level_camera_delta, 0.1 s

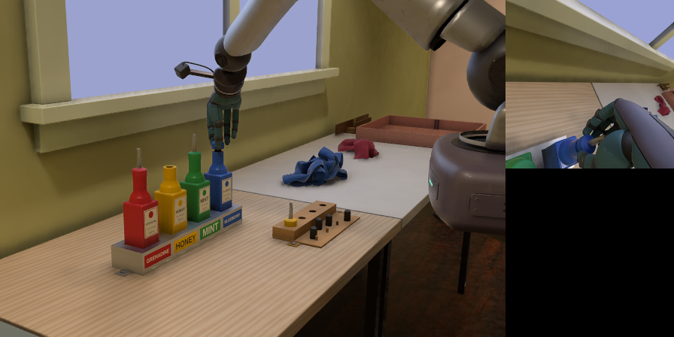R -80 254 1298, -1 100 0, -22 0 98, 22, tips 15 28 124, 21 64 125, 3 65 125, -12 60 122, -28 61 109. Base. Camera 458, 0 24 97, 100 -1 0

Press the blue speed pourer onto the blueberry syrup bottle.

R500506500500500500485t501511498i500494498m501496499r500500500l500500500 B500500500
